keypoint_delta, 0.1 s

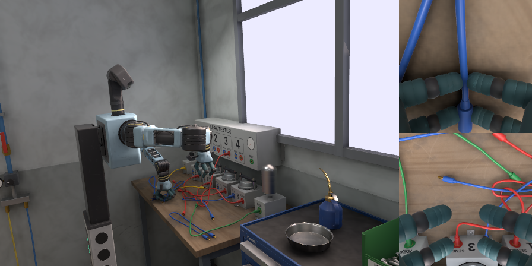R -6 474 1442, -1 100 -1, -44 0 90, 23, tips 18 -20 109, 19 20 109, -19 20 109, -19 -20 109. L -247 684 1680, 0 100 2, 97 0 -24, 2, tips 19 8 107, 19 -10 107, -19 -12 106, -19 12 106. Base. Camera 674, -1 17 99, 100 7 0

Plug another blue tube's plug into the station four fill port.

R500500500498500504502500496t500500500i500501500m500500500r500500500 L499502501496501500504501498t500483483i500524473m500522477r500477476 B500500500
